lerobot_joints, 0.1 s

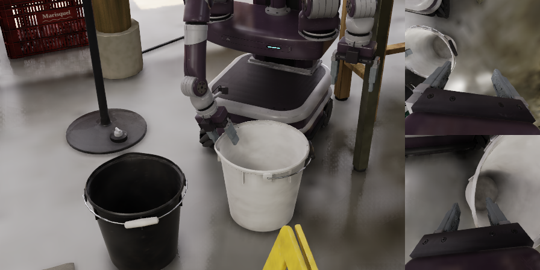R joints -18 55 27 75 40 38 -15, 416 22 236, -24 33 -91, 6 94 33, 60. L joints 34 15 6 117 0 42 -34, 340 381 483, 0 0 -100, 0 100 0, 94. Torso joints 173. Camera 1772 698 1254, -73 -41 -55, -47 88 -4
{"right_j1.pos": -18.3, "right_j2.pos": 54.8, "right_j3.pos": 27.4, "right_j4.pos": 74.5, "right_j5.pos": 39.8, "right_j6.pos": 37.9, "right_j7.pos": -15.4, "right_grip.pos": 64, "left_j1.pos": 34.4, "left_j2.pos": 15.1, "left_j3.pos": 6.1, "left_j4.pos": 116.8, "left_j5.pos": -0.2, "left_j6.pos": 41.7, "left_j7.pos": -34.2, "left_grip.pos": 100, "t1.pos": 173.4}

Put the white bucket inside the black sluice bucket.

{"right_j1.pos": -18.3, "right_j2.pos": 54.6, "right_j3.pos": 27.7, "right_j4.pos": 74.7, "right_j5.pos": 40.4, "right_j6.pos": 37.5, "right_j7.pos": -16.0, "right_grip.pos": 64, "left_j1.pos": 34.4, "left_j2.pos": 15.2, "left_j3.pos": 6.1, "left_j4.pos": 116.8, "left_j5.pos": -0.2, "left_j6.pos": 41.7, "left_j7.pos": -34.2, "left_grip.pos": 100, "t1.pos": 173.5}
